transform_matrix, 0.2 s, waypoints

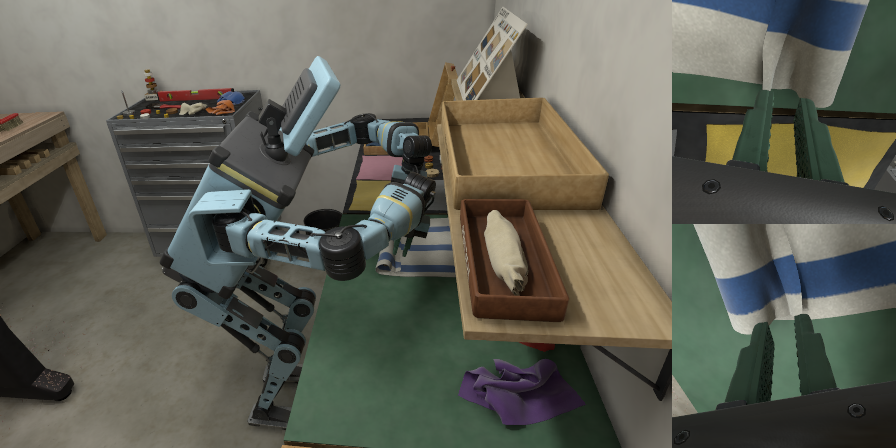R 519 -130 74, -24 0 -97, 97 -2 -24, 17. L 521 164 75, -23 2 -97, -97 4 23, 17. Base. Camera 541 -1221 833, -16 84 -52, 99 13 -8
right matrix: 0.021 0.970 -0.240 0.519 1.000 -0.021 0.000 -0.130 -0.005 -0.240 -0.971 0.074; gripper: 0.017
left matrix: -0.045 -0.971 -0.234 0.521 -0.999 0.043 0.017 0.164 -0.006 0.235 -0.972 0.075; gripper: 0.017
base: 0.000 0.000 0.000

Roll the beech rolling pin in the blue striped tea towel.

right matrix: 0.021 0.991 -0.135 0.500 1.000 -0.022 -0.001 -0.108 -0.004 -0.135 -0.991 0.083
left matrix: -0.045 -0.984 -0.173 0.501 -0.999 0.042 0.019 0.143 -0.011 0.173 -0.985 0.083
